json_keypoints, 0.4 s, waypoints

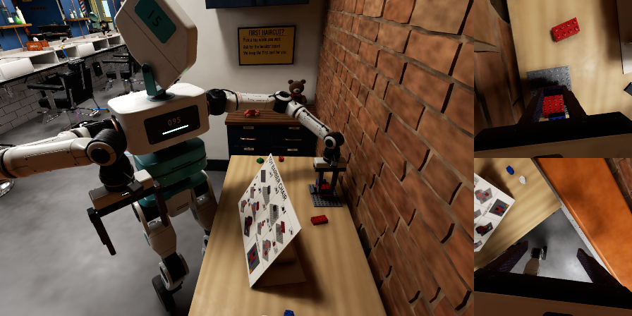R 419 -261 318, 0 0 -100, 0 -100 0, 128. L 453 538 55, 0 0 -100, -66 -76 0, 46. Base. Camera 944 -321 819, -68 50 -53, 62 79 -5
{"right": {"points": [419.4, -261.1, 438.2, 419.5, -187.0, 318.3, 419.4, -335.0, 318.1]}, "left": {"points": [453.1, 538.7, 174.8, 431.5, 513.2, 54.9, 475.0, 563.3, 54.8]}, "base": [0.0, 0.0, 0.000]}

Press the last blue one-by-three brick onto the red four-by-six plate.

{"right": {"points": [420.0, -260.5, 438.1, 420.0, -186.5, 318.1, 419.9, -334.5, 318.0]}, "left": {"points": [453.9, 540.1, 166.0, 435.2, 518.4, 46.2, 472.1, 561.0, 45.9]}}
